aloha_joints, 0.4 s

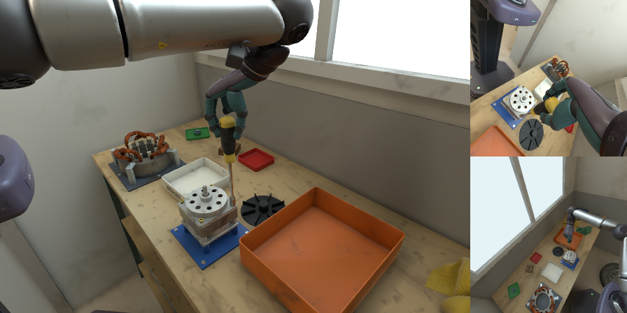R joints 62 68 72 56 -28 105 -114, 508 -248 1125, 0 0 -100, -31 95 0, 26, tips 14 25 124, 24 65 126, 6 66 125, -10 43 56, -22 41 51. Torso joints 797. Base. Camera 221 -652 1360, 51 69 -51, 78 -62 -5
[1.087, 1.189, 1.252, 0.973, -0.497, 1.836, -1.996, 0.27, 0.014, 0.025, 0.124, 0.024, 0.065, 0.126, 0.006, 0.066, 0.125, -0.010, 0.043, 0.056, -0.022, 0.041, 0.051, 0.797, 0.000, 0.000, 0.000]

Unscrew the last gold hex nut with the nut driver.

[1.082, 1.192, 1.249, 0.967, -0.499, 1.843, -2.001, 0.32, 0.014, 0.022, 0.124, 0.024, 0.069, 0.125, 0.006, 0.070, 0.125, -0.011, 0.042, 0.056, -0.021, 0.041, 0.051, 0.797, 0.000, 0.000, 0.000]
